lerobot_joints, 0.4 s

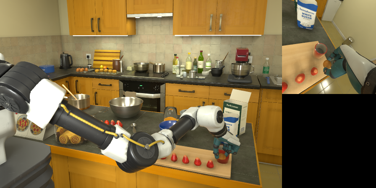R joints 29 44 64 26 -63 35, 519 -627 76, 12 12 -99, 67 -74 -1, 15, tips 15 25 124, 15 67 125, 6 43 68, -9 40 60, -21 40 55. Torso joints 446. Base. Camera -409 -657 557, 90 36 -25, 37 -93 -1
{"j1.pos": 28.6, "j2.pos": 43.9, "j3.pos": 64.4, "j4.pos": 26.2, "j5.pos": -63.1, "j6.pos": 35.4, "grip.pos": 16, "thumb_x.pos": 14.9, "thumb_y.pos": 24.7, "thumb_z.pos": 124.0, "index_x.pos": 15.2, "index_y.pos": 66.9, "index_z.pos": 125.2, "middle_x.pos": 6.4, "middle_y.pos": 43.3, "middle_z.pos": 67.7, "ring_x.pos": -9.4, "ring_y.pos": 40.0, "ring_z.pos": 60.0, "little_x.pos": -20.9, "little_y.pos": 39.7, "little_z.pos": 54.6, "t1.pos": 445.7, "forward.pos": 0.0, "left.pos": 0.0, "turn_left.pos": 0.0}

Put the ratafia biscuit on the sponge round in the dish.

{"j1.pos": 32.7, "j2.pos": 39.6, "j3.pos": 77.9, "j4.pos": 28.9, "j5.pos": -79.5, "j6.pos": 29.3, "grip.pos": 1, "thumb_x.pos": 15.2, "thumb_y.pos": 32.8, "thumb_z.pos": 122.2, "index_x.pos": 15.9, "index_y.pos": 59.8, "index_z.pos": 123.8, "middle_x.pos": 6.4, "middle_y.pos": 43.2, "middle_z.pos": 64.7, "ring_x.pos": -9.4, "ring_y.pos": 41.0, "ring_z.pos": 57.0, "little_x.pos": -20.9, "little_y.pos": 40.7, "little_z.pos": 52.6, "t1.pos": 445.7, "forward.pos": 0.0, "left.pos": -0.1, "turn_left.pos": 0.0}
